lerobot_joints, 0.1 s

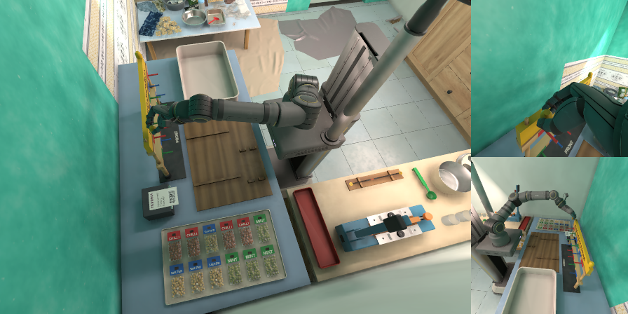R joints -69 60 -92 77 41 46 75, 642 111 365, 61 19 -77, 39 -92 8, 14, tips 12 23 104, 17 50 105, 3 51 105. Torso joints 539. Base. Camera 492 569 1001, -13 -42 -90, -97 23 3
{"j1.pos": -68.8, "j2.pos": 60.0, "j3.pos": -92.3, "j4.pos": 77.3, "j5.pos": 40.7, "j6.pos": 46.1, "j7.pos": 74.8, "grip.pos": 18, "thumb_x.pos": 12.3, "thumb_y.pos": 23.5, "thumb_z.pos": 104.3, "index_x.pos": 17.4, "index_y.pos": 49.8, "index_z.pos": 105.2, "middle_x.pos": 2.6, "middle_y.pos": 51.2, "middle_z.pos": 105.3, "t1.pos": 539.0, "forward.pos": 0.0, "left.pos": 0.0, "turn_left.pos": 0.0}

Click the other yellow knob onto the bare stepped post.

{"j1.pos": -62.1, "j2.pos": 57.8, "j3.pos": -86.4, "j4.pos": 69.6, "j5.pos": 43.1, "j6.pos": 44.2, "j7.pos": 69.6, "grip.pos": 1, "thumb_x.pos": 13.2, "thumb_y.pos": 40.7, "thumb_z.pos": 99.1, "index_x.pos": 16.9, "index_y.pos": 39.7, "index_z.pos": 101.5, "middle_x.pos": 3.3, "middle_y.pos": 44.3, "middle_z.pos": 102.6, "t1.pos": 539.0, "forward.pos": 0.0, "left.pos": -0.1, "turn_left.pos": 0.0}
